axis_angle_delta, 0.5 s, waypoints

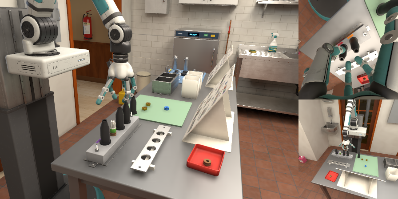R 457 -20 1021, 0 1 -100, 100 0 0, 37, tips 0 -26 146, 112 -36 130, 16 22 146, -15 21 146, -112 -37 129. Base. Camera 837 -796 1348, -29 89 -36, 94 33 4

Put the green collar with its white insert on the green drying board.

position: 1.3 -9.6 -4.1; rotation: -1.00 0.00 0.02 0.5; gripper: 3.7; thumb: 0.0 0.0 0.0; index: 0.1 0.0 0.0; middle: 0.0 0.0 0.0; ring: 0.0 -0.1 0.0; little: -0.1 0.0 -0.1
base: 0.0 0.0 0.0
